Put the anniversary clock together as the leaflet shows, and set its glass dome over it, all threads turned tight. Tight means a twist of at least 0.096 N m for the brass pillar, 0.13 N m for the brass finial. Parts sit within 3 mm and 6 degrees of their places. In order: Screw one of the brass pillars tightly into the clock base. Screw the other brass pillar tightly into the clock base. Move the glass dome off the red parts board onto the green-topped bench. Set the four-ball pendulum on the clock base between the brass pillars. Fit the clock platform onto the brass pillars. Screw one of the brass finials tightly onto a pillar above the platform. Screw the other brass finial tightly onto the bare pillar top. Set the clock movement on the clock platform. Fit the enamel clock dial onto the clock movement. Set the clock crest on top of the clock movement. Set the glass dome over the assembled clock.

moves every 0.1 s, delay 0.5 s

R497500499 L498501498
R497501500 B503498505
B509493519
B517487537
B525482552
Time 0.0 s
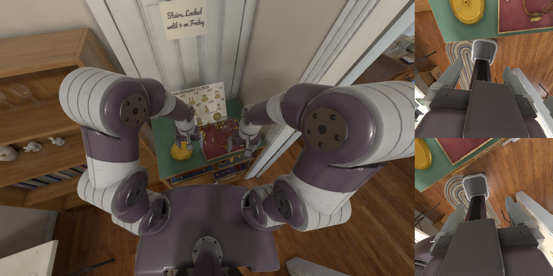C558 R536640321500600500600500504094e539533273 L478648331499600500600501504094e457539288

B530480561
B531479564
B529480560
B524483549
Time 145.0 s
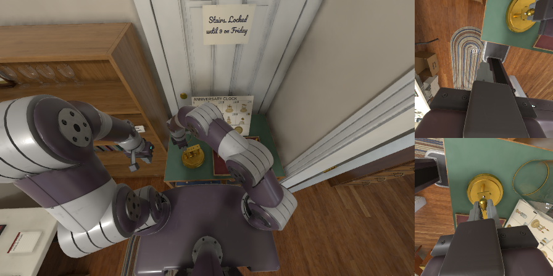C559 R462685346500600500462500593017e494579310 L434648311500600500600500504000e444537269

hold
hold
hold
hold
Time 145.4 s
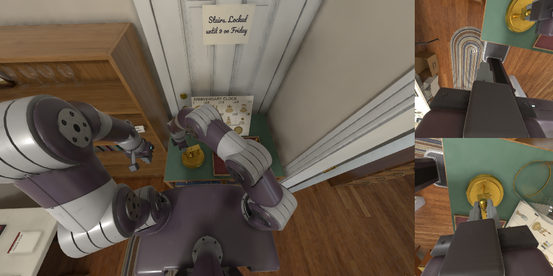C559 R462686346500600500462500592017e494580310 L433648311500600500600500503000e444536269

hold
hold
R499502500
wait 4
R499502499
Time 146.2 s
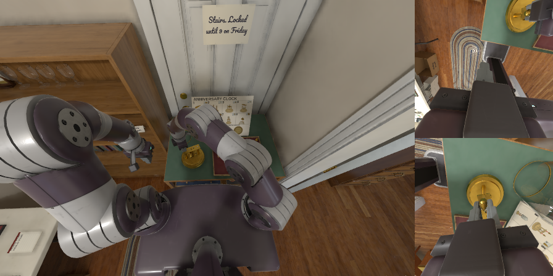C559 R462686346500600500462500592017e494580310 L433648311500600500600500504000e444536269

R500503499
R501505500
R501505500
R501505500
R501505500
R500505500
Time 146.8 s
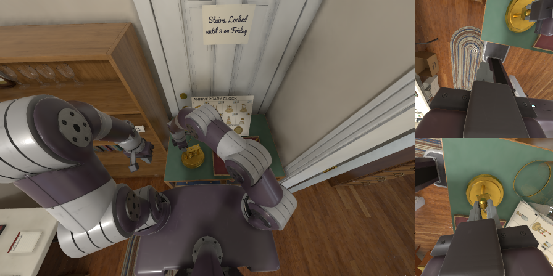C559 R462687346500600500462500592017e494580310 L433648311500600500600500504000e444536269

R500505499
R500506499
R499506499
R498506499
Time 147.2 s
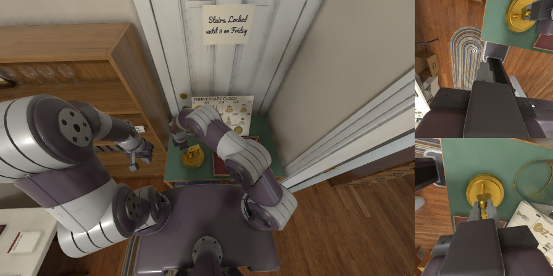C559 R463688346500600500462500592017e494581311 L433648311500600500600500504000e444536269

R498506499
R499506499
R499507499
R499501499
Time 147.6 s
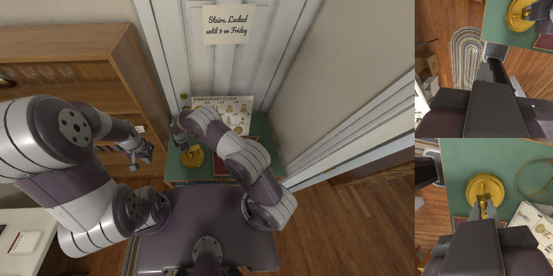C559 R464691346500600500462500592017e494583311 L433648311500600500600500504000e444536269

hold
L497501499
hold
hold
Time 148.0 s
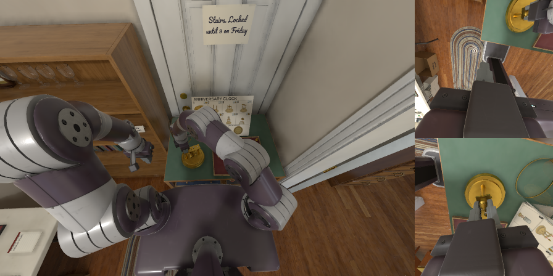C558 R464692347500600500462500592017e494584312 L433648311500600500600500504000e444537269

hold
R499501499500500500510
hold
hold
